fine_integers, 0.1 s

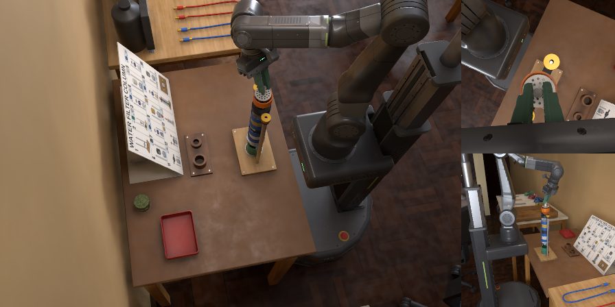R 312 -79 422, -20 36 -91, 87 49 0, 12. Base. Camera 579 608 1499, -11 -42 -90, -98 19 3
31181,-7878,42183,-13877,-23795,-3047,1167,0,0,0

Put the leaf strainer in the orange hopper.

31092,-7789,41696,-13877,-23779,-3053,0,-19,7,0
